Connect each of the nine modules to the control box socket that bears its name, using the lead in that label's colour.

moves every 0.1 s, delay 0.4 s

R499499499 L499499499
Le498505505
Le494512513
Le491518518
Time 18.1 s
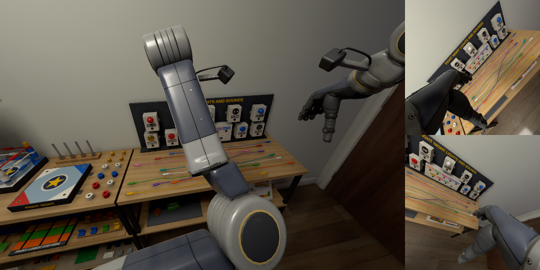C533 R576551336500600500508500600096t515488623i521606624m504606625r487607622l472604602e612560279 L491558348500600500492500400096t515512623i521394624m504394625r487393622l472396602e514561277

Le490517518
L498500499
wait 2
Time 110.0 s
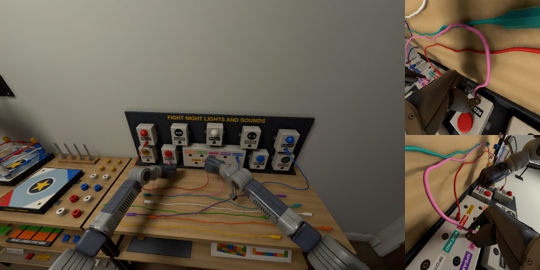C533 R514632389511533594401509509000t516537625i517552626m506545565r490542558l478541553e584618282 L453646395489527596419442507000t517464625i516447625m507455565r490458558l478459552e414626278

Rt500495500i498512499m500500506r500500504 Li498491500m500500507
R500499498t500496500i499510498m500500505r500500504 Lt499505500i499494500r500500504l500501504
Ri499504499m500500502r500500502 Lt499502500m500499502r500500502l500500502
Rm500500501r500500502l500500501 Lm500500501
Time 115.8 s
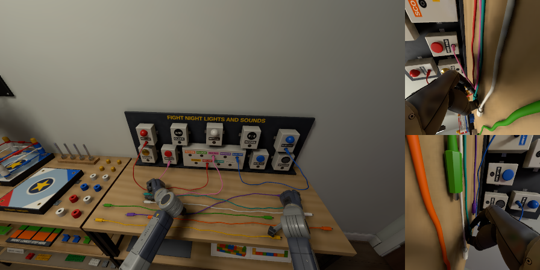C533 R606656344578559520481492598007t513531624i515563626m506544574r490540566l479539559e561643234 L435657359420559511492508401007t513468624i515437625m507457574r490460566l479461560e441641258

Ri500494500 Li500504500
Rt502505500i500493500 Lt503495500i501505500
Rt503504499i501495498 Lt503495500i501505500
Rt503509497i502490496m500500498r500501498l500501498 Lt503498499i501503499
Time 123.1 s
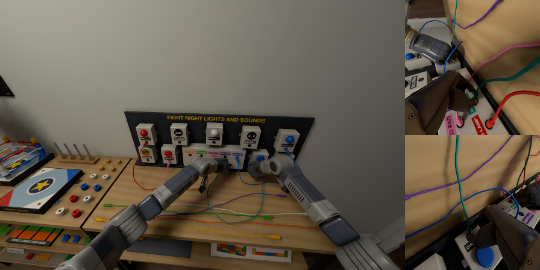C533 R575646388543551575418557508000t515535624i516557626m507545563r490543556l478542551e596611278 L522645392495558581402482507000t514463625i518442626m507455563r490457556l478458551e444615302

Lt501502500m500500504r500501503l500500502
Ri500503500m500500502r500499502l500499501 Lr500500502
Rm500500504r500498506l501498505 Li499500500m500500502l500500501
Rt499500500m500499504r500499504l500499503
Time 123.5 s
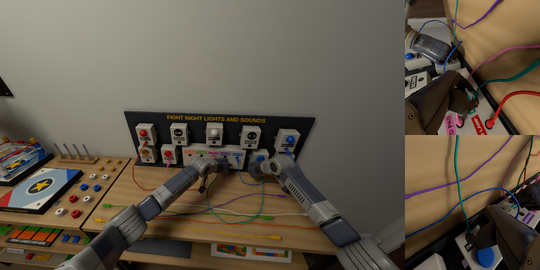C533 R575646387542551575418557508005t516532624i515560626m507545563r490543556l478542551e596611277 L522645391495558581402482507006t515468624i516438625m506456573r490459563l479461558e444615301

R500500498501499500500m500499507l501499505 L500500499501500500500i500501500
R500501492506495499500m499500504r500500502l500499504 L499503494508502502500m500499500
R501503486512491499500m499501504 L498505488515504504500m500500499
R501503484516489499500m500500502r500500502e506521465 L498505485518505504500m500500499
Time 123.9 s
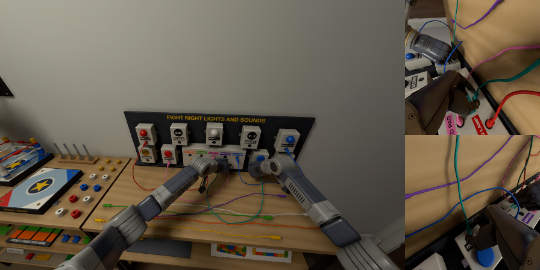C533 R575645387542551575418557508008t516531624i516563626m507545566r490541560l478540554e596611277 L522645391495558581402482507008t516469624i515437626m506457576r490460566l479461559e444615301

R501503485515489498500m500500502r500500502l501500501 L499504486517505504500m500500499r500500501
R501502491509494499500m500500502 L499502492511503502500
R500500497503498500500m500500502r500500502 L499501497m500500499
Rr500499501
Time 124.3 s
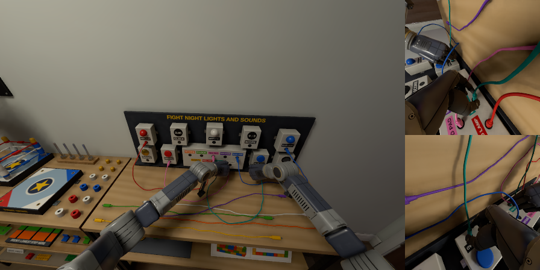C533 R575646384537543582418557507008t515531624i516564626m506544571r490541563l478539558e598616270 L522646389496549587403479508008t516469624i515437626m506456576r490460566l479461560e442619297

Rr500499501
hold
hold
R499498499 L500498499
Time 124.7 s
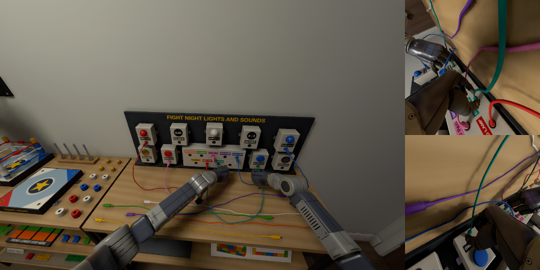C533 R575646381529530591418557507008t515531624i516564626m506544574r490541565l479539559e599621261 L522647386499533594404474508008t516469624i515438626m506456575r490460567l479461560e439625291

R499498499 L500498499
hold
hold
R499500499502499499500t500502500i500496499 L497499498501501500500i500503499r500500499
R498501500504498499500t501506499i501492498m500500498r500500498l500500499 L496499498t500495499i501507498m500500498r500500498l500500498
